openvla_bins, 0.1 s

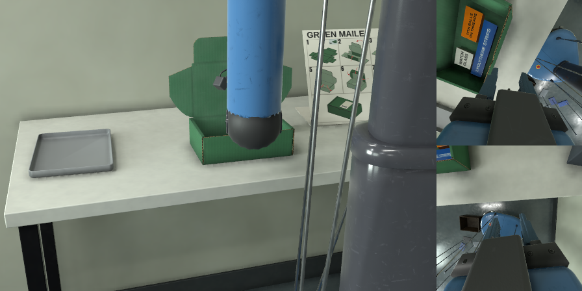R 391 -64 1235, -19 77 61, 92 -7 38, 45. L 86 -57 1280, 10 86 50, 47 40 -79, 48. Base. Camera 537, 0 -93 -36

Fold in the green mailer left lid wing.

128 128 129 128 128 128 121 128 128 129 128 128 128 130 129 128 128
